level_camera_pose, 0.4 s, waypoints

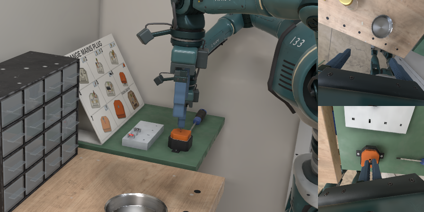R 116 613 1575, 0 100 1, -3 -1 100, 8. L 71 353 1029, 0 100 0, 13 0 99, 110. Base. Camera 694, 2 34 94, 100 -7 0
R529653644500600501497499600008 L518588507500600500513500599110 B500500500

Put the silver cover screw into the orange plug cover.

R529654643500600501498499600000
